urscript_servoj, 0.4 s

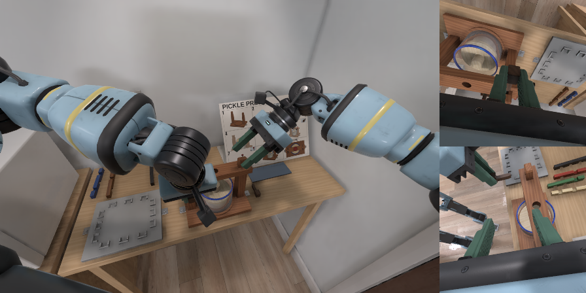R joints 106 16 -82 68 -53 78 -70, 512 37 272, -35 63 -69, 88 48 0, 59. L joints 128 34 -110 129 81 -83 124, 400 148 207, 27 14 -95, -49 87 -1, 17. Torso joints 465. Base. Camera 159 18 593, 75 17 -64, 22 -98 0
servoj([1.8466, 0.2767, -1.4274, 1.1843, -0.9215, 1.3605, -1.2149]) # right
rq_move(117) # right
servoj([2.2319, 0.5932, -1.9124, 2.2553, 1.4180, -1.4460, 2.1636]) # left
rq_move(216) # left
set_torso([0.465])
set_base([0.000, 0.000, 0.0000])

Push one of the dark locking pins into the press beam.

servoj([2.2241, 0.5970, -1.9197, 2.2472, 1.4014, -1.4409, 2.1550]) # left
rq_move(255) # left
set_base([0.000, 0.000, 0.0003])
